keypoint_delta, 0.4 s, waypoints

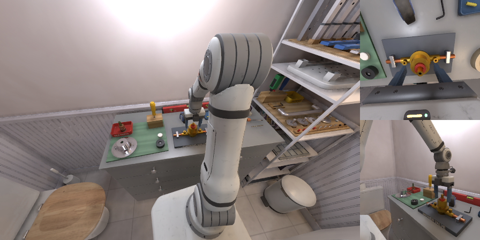R 81 554 512, 0 100 0, 99 0 16, 72. Base. Camera 664, 0 70 71, 100 0 0

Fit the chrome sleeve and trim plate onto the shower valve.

R500488500495500499504500501 B500500500
